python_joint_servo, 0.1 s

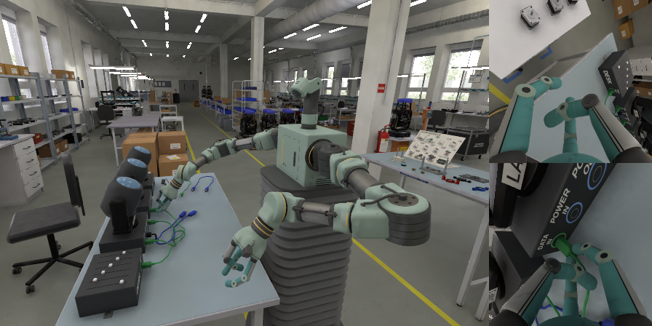R joints 69 47 -91 79 59 -49 -115, 678 -339 890, 64 0 -77, -77 -1 -64, 21, tips 0 28 102, 11 6 148, -11 8 148. L joints 80 82 -93 133 63 -70 -96, 464 377 1018, 64 1 -77, 77 0 64, 35, tips 0 -28 102, 21 -12 147, -21 -13 147. Torso joints 438. Base. Camera 573 932 1505, -27 -92 -29, -96 28 1
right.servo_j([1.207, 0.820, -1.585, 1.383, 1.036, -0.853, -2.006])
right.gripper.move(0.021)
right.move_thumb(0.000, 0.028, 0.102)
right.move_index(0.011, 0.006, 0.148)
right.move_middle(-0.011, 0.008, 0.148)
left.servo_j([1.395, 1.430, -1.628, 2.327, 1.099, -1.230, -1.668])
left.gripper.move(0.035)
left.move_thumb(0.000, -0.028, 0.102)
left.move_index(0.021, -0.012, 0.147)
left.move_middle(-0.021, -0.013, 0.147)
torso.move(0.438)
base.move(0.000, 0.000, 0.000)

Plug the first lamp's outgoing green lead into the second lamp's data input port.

right.servo_j([1.220, 0.792, -1.582, 1.330, 1.053, -0.835, -2.041])
right.gripper.move(0.007)
right.move_thumb(0.000, 0.028, 0.101)
right.move_index(-0.007, -0.003, 0.137)
right.move_middle(0.007, -0.002, 0.138)
left.servo_j([1.395, 1.427, -1.629, 2.322, 1.100, -1.229, -1.670])
left.gripper.move(0.036)
left.move_thumb(0.000, -0.029, 0.102)
